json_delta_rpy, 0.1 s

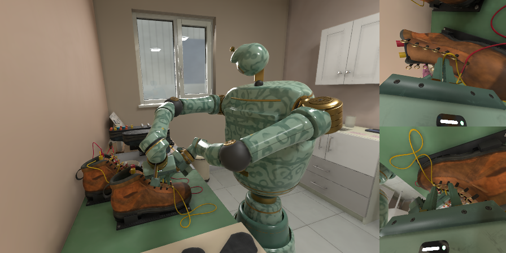R 507 -81 917, -23 -39 -89, 95 -30 -11, 28. L 481 -148 896, 83 -11 -55, -53 17 -83, 4. Base. Camera 710 511 1280, -47 -85 -22, -87 49 -3

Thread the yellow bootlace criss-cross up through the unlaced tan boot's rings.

{"right": {"position": {"x": 2.4, "y": -0.4, "z": -0.2}}, "left": {"position": {"x": 1.4, "y": 0.0, "z": -1.3}, "rotation": {"roll": -0.3, "pitch": 0.0, "yaw": 0.0}, "grip": 0.00}}
